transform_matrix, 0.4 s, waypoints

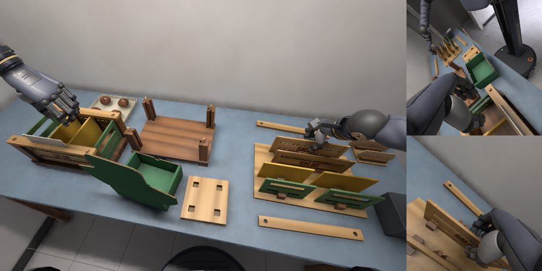R 497 -378 89, -8 1 -100, 99 -11 -8, 28, tips 15 25 124, 21 68 125, 4 68 125, -12 69 122, -28 71 109. L 470 400 252, 3 9 -100, 32 94 9, 44, tips 15 -17 124, 21 -76 126, 4 -76 126, -12 -77 122, -28 -79 109. Base. Head 0 52. Camera 126 0 608, 62 0 -78, 0 -100 0
right matrix: 0.108 0.991 -0.083 0.497 0.994 -0.107 0.011 -0.378 0.002 -0.084 -0.996 0.089; gripper: 0.028; thumb: 0.015 0.025 0.124; index: 0.021 0.068 0.125; middle: 0.004 0.068 0.125; ring: -0.012 0.069 0.122; little: -0.028 0.071 0.109
left matrix: -0.946 0.323 0.026 0.470 0.325 0.942 0.085 0.400 0.003 0.089 -0.996 0.252; gripper: 0.044; thumb: 0.015 -0.017 0.124; index: 0.021 -0.076 0.126; middle: 0.004 -0.076 0.126; ring: -0.012 -0.077 0.122; little: -0.028 -0.079 0.109
base: 0.000 0.000 0.000
head: -0.001 0.901

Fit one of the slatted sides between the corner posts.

right matrix: 0.108 0.991 -0.082 0.497 0.994 -0.107 0.012 -0.378 0.003 -0.082 -0.997 0.089; gripper: 0.023; thumb: 0.015 0.030 0.124; index: 0.021 0.066 0.125; middle: 0.004 0.065 0.125; ring: -0.012 0.065 0.122; little: -0.028 0.067 0.109
left matrix: -0.946 0.323 0.025 0.470 0.324 0.942 0.088 0.400 0.005 0.091 -0.996 0.252; gripper: 0.045; little: -0.027 -0.079 0.109
head: 0.001 0.901
